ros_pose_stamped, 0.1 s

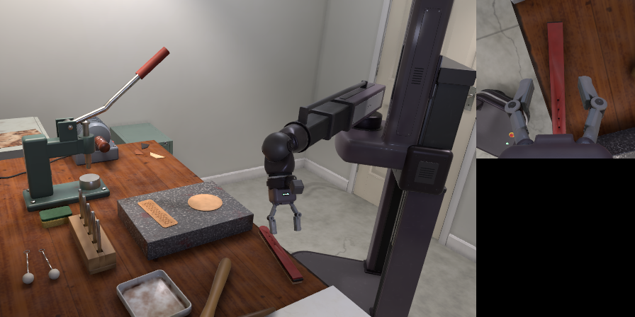R 269 770 88, -24 39 -89, 86 51 0, 50. Camera 244 1585 589, 17 -91 -38, -98 -21 7
pose: {position: {x: 0.2687, y: 0.7703, z: 0.0881}, orientation: {x: -0.481, y: -0.844, z: -0.116, w: 0.207}}
gripper: {position: 0.0500}

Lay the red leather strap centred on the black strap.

pose: {position: {x: 0.2686, y: 0.7705, z: 0.1132}, orientation: {x: -0.481, y: -0.846, z: -0.113, w: 0.202}}
